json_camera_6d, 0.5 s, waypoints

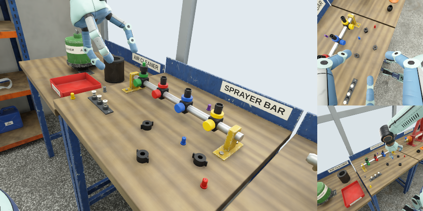R -110 -119 479, 44 87 21, -78 48 -40, 87, tips 0 -57 147, 42 24 147, -42 25 147. Base. Camera 395, 8 -86 -50
{"arm": {"position": [-0.110, -0.119, 0.479], "rotation": [0.453, -0.008, -0.891, -0.778, 0.485, -0.400], "gripper": 0.087, "thumb": [0.000, -0.057, 0.147], "index": [0.042, 0.024, 0.147], "middle": [-0.042, 0.025, 0.147]}, "base": [0.000, 0.000, 0.000]}

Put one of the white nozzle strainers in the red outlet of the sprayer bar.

{"arm": {"position": [-0.168, -0.117, 0.585], "rotation": [0.304, 0.279, -0.911, -0.925, 0.314, -0.212], "gripper": 0.047, "thumb": [0.000, -0.037, 0.147], "index": [0.022, 0.013, 0.147], "middle": [-0.023, 0.013, 0.147]}, "base": [0.000, 0.000, 0.000]}
